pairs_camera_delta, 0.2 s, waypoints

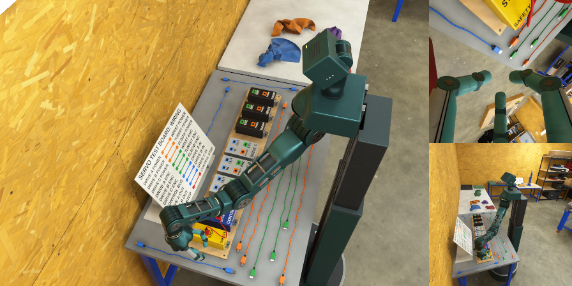R -50 392 1461, 62 56 55, 77 -29 -57, 32, tips 0 -24 152, 20 12 152, -21 12 152. Base. Camera 1556, -5 -62 -78

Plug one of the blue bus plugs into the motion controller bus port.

position x=-17 y=+2 z=+8 rotation rx=+1.0 ry=+8.5 rz=+12.5 grip=-1 index index_x=+0 index_y=+0 index_z=+0 middle middle_x=+0 middle_y=+0 middle_z=+0 | base forward=+0 left=+0 turn_left=+0.0
